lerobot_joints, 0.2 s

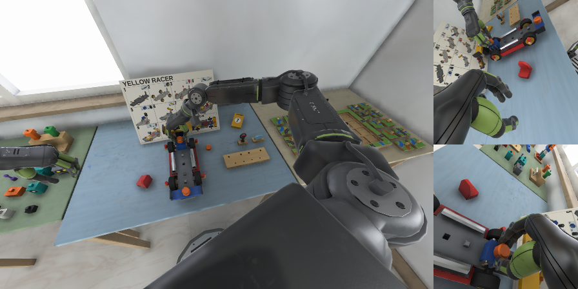R joints 86 43 -98 91 100 -44 -23, 524 -122 109, -1 0 -100, 44 90 -1, 21, tips 15 30 124, 24 65 125, 7 66 125, -10 41 57, -22 42 52. L joints 84 54 -82 80 119 -76 -67, 504 252 179, 0 1 -100, -2 100 1, 33, tips 16 -23 124, 24 -70 126, 6 -71 125, -10 -41 66, -21 -39 59. Torso joints 366. Base. Camera 87 -39 588, 53 -33 -78, -53 -85 0
{"right_j1.pos": 85.5, "right_j2.pos": 43.4, "right_j3.pos": -97.9, "right_j4.pos": 90.8, "right_j5.pos": 100.4, "right_j6.pos": -44.2, "right_j7.pos": -23.0, "right_grip.pos": 22, "right_thumb_x.pos": 15.5, "right_thumb_y.pos": 29.8, "right_thumb_z.pos": 123.8, "right_index_x.pos": 24.2, "right_index_y.pos": 65.2, "right_index_z.pos": 125.3, "right_middle_x.pos": 6.5, "right_middle_y.pos": 66.0, "right_middle_z.pos": 125.0, "right_ring_x.pos": -9.9, "right_ring_y.pos": 41.1, "right_ring_z.pos": 56.8, "right_little_x.pos": -21.5, "right_little_y.pos": 41.5, "right_little_z.pos": 51.7, "left_j1.pos": 84.2, "left_j2.pos": 53.9, "left_j3.pos": -82.4, "left_j4.pos": 79.9, "left_j5.pos": 119.3, "left_j6.pos": -76.1, "left_j7.pos": -66.6, "left_grip.pos": 34, "left_thumb_x.pos": 15.5, "left_thumb_y.pos": -22.9, "left_thumb_z.pos": 124.4, "left_index_x.pos": 24.0, "left_index_y.pos": -70.3, "left_index_z.pos": 125.6, "left_middle_x.pos": 5.9, "left_middle_y.pos": -70.7, "left_middle_z.pos": 125.5, "left_ring_x.pos": -9.8, "left_ring_y.pos": -40.6, "left_ring_z.pos": 65.8, "left_little_x.pos": -21.4, "left_little_y.pos": -39.3, "left_little_z.pos": 59.4, "t1.pos": 366.1, "forward.pos": 0.0, "left.pos": 0.0, "turn_left.pos": 0.0}

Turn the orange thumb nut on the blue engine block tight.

{"right_j1.pos": 89.7, "right_j2.pos": 44.6, "right_j3.pos": -104.2, "right_j4.pos": 97.8, "right_j5.pos": 83.6, "right_j6.pos": -38.9, "right_j7.pos": 7.0, "right_grip.pos": 6, "right_thumb_x.pos": 16.5, "right_thumb_y.pos": 41.0, "right_thumb_z.pos": 120.9, "right_index_x.pos": 22.8, "right_index_y.pos": 58.1, "right_index_z.pos": 123.4, "right_middle_x.pos": 6.3, "right_middle_y.pos": 59.5, "right_middle_z.pos": 122.8, "right_ring_x.pos": -10.2, "right_ring_y.pos": 42.4, "right_ring_z.pos": 56.1, "right_little_x.pos": -21.2, "right_little_y.pos": 41.4, "right_little_z.pos": 51.7, "left_j1.pos": 84.2, "left_j2.pos": 53.9, "left_j3.pos": -82.5, "left_j4.pos": 80.0, "left_j5.pos": 119.2, "left_j6.pos": -76.0, "left_j7.pos": -66.6, "left_grip.pos": 34, "left_thumb_x.pos": 15.6, "left_thumb_y.pos": -23.1, "left_thumb_z.pos": 124.4, "left_index_x.pos": 24.0, "left_index_y.pos": -70.4, "left_index_z.pos": 125.6, "left_middle_x.pos": 5.9, "left_middle_y.pos": -70.8, "left_middle_z.pos": 125.5, "left_ring_x.pos": -9.8, "left_ring_y.pos": -40.6, "left_ring_z.pos": 65.8, "left_little_x.pos": -20.8, "left_little_y.pos": -39.4, "left_little_z.pos": 58.8, "t1.pos": 366.2, "forward.pos": 0.0, "left.pos": 0.1, "turn_left.pos": 0.0}
